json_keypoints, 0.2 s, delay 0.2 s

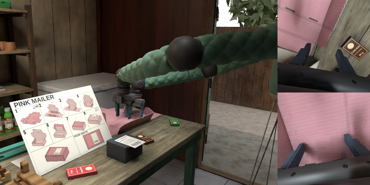R 876 243 16, 1 20 -98, 100 -6 0, 99. L 786 464 107, 2 -2 -100, -100 -6 -2, 63. Base. Camera 23 1490 538, 53 -81 -23, -83 -55 2
{"right": {"points": [874.8, 218.6, 133.8, 816.7, 246.3, 16.2, 935.8, 239.1, 16.2]}, "left": {"points": [783.5, 466.5, 227.3, 745.1, 461.0, 106.5, 827.7, 466.4, 108.3]}, "base": [0.0, 0.0, 0.000]}

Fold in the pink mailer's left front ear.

{"right": {"points": [874.7, 217.6, 112.2, 816.2, 246.0, -5.2, 936.0, 238.7, -5.3]}, "left": {"points": [784.1, 466.7, 211.9, 749.4, 464.7, 90.6, 827.2, 465.3, 93.3]}, "base": [0.0, -0.1, 0.000]}
